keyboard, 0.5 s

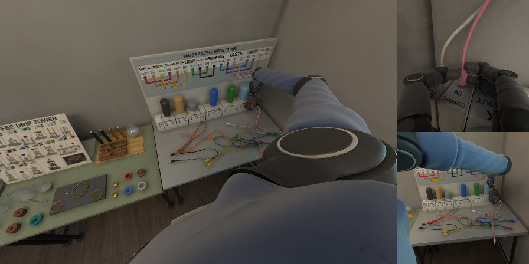R 494 852 949, 29 95 12, -89 32 -33, 6, tips 0 -15 156, 15 10 162, -15 16 161. Base. Head -34 52. Camera 905, 0 79 62, 100 0 0

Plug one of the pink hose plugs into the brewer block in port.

> a1 f1 w1 i1 x6
